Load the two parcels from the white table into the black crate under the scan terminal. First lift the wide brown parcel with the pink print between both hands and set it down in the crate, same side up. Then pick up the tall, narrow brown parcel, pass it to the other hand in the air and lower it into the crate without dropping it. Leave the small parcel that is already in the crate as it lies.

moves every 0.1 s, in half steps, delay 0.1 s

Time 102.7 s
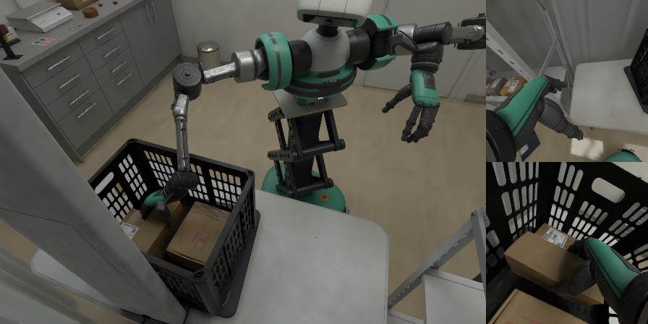C547 R416704371487596476406496534069t515504624i521588625m504587626r487587622l472593608e448619450 L596624393468595496488500599096t515512623i521394624m504394626r487394622l472395602e677601468

Re503494490
R502500500
hold
hold
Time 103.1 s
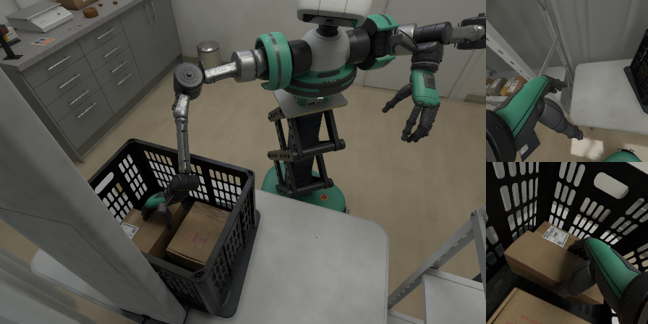C547 R416705371487596476406496534069t515504624i521588625m504587626r487587622l472593608e449618448 L596624393468595496488500599096t515512623i521394624m504394626r487394622l472395602e677601468

hold
R500496500t498530497i500485500m501491499r501496500l501500500
Rt499513500i500494500m500496499r500498500l501500500
Rt500499500i500501500m500501500r500501500l500501500
R500496500t500499500i500501500m500501500
R500494500t500499500i500502500m500502500r500502500l499502499
R500492500t500499500i500502500m500502500r500503500l500503499
R500484502t500496500i500505500m500505500r500505500
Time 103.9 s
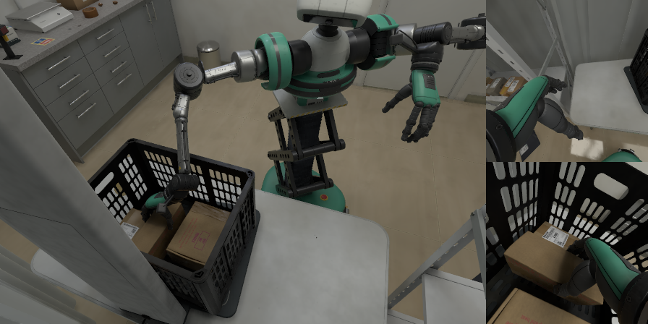C547 R416704371487596476406496534074t515501624i521590625m504589626r487588622l472593608e449619449 L596624393468595496488500599096t515512623i521394624m504394626r487394622l472395602e677601468

R500474502t500492500i500509500m500509500r500511500l500509496
R500452502t500490500i500510500m500513500r500513500l500510495
R500430502i500506500r501511500l500507496e480570550
R502408502i500504499l500502499e490570543
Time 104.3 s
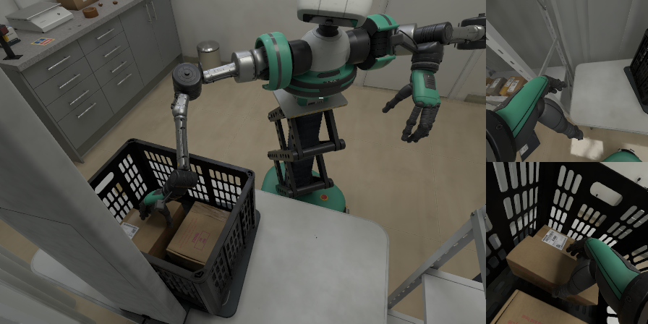C547 R416697371488596476406496534094t515491624i521601626m504601626r487601622l472602603e446627456 L596624393467594496488500599096t515512623i521394624m504394626r487394622l472395602e677601468

R497392506498500502500e495546532
R499384504
R499384504498500502500i500501500
R500384502
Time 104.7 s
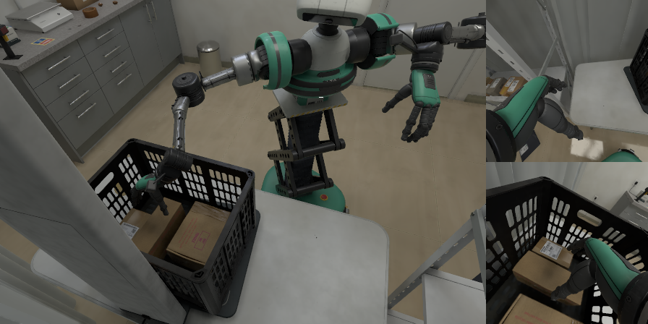C547 R416678371488596475406497534096t515490624i521603625m504604626r488604622l472603603e445633460 L596624393467594496488500599096t515512623i521394624m504394626r487394622l472395602e677600468

R500386500
R500396500498500502500 L500498500
R500414502
R500440502
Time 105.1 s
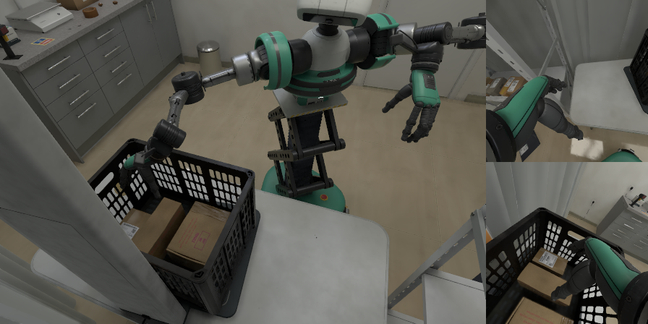C547 R416653371487596474406497534096t515490624i521603625m504604626r488604622l472603603e445629458 L596624393467594496488500599096t515512623i521394624m504394626r487394622l472395602e677600468

R500462500
R500482500
hold
hold
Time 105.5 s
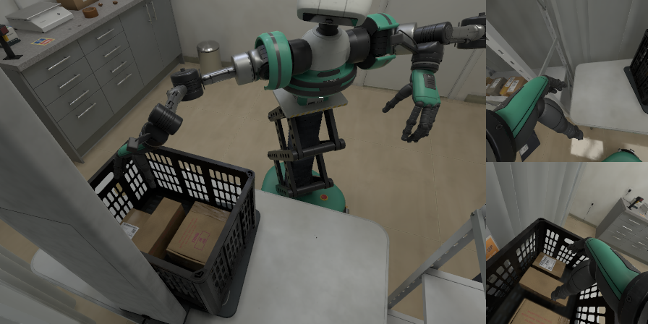C547 R416646371487596473406496534096t515490624i521603625m504604626r488604622l472603603e445626457 L596624393468595496488500599096t515512623i521394624m504394626r487394622l472395602e677600468

hold
hold
hold
R500498500
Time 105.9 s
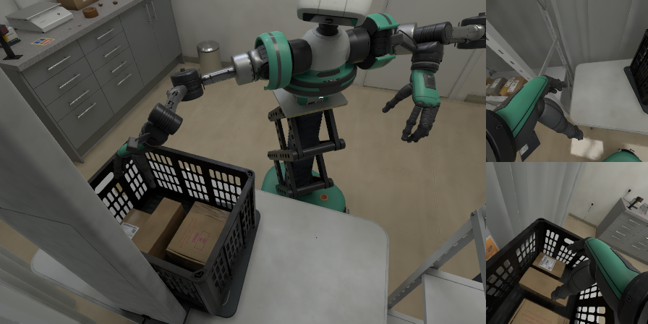C547 R416646371487596473406496534096t515490624i521603625m504604626r488604622l472603603e445626457 L596624393468595496488500599096t515512623i521394624m504394626r487394622l472395602e677600468

hold
hold
hold
hold
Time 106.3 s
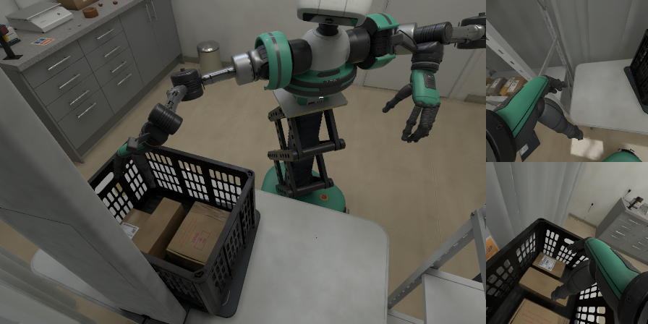C547 R416646371487596474406496534096t515490624i521603625m504604626r488604622l472603603e445626457 L596624393468595496488500599096t515512623i521394624m504394626r487394622l472395602e677600468

done
